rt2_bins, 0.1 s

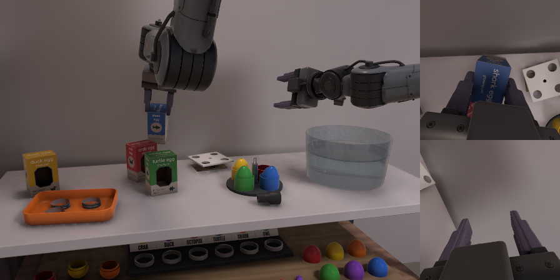R 474 -20 232, 93 28 -22, 28 -20 94, 64. L 575 314 183, 42 6 -91, -20 -97 -16, 51. Base. Camera -522 402 371, 95 -21 -25, -21 -98 0

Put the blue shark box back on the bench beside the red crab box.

0 128 128 128 128 128 128 80 129 140 125 124 135 151 125 128 128 128
